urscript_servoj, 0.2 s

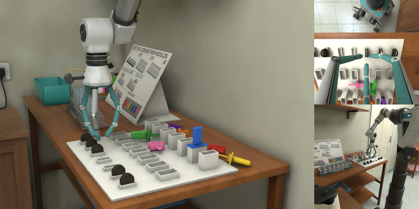R joints 32 107 -82 128 -113 44 -149, 159 -431 72, 0 0 -100, 100 3 0, 30, tips 0 -21 200, 19 11 200, -19 10 199. Torso joints 524. Base. Camera -843 -681 419, 97 8 -25, 8 -100 0
servoj([0.5571, 1.8598, -1.4374, 2.2326, -1.9719, 0.7597, -2.6020])
rq_move(211)
set_thumb([0.000, -0.021, 0.200])
set_index([0.019, 0.011, 0.200])
set_middle([-0.019, 0.010, 0.199])
set_torso([0.524])
set_base([0.000, 0.000, 0.0000])

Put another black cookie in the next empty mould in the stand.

servoj([0.5510, 1.8367, -1.4439, 2.2166, -1.9896, 0.7542, -2.5972])
set_base([0.000, 0.000, -0.0004])
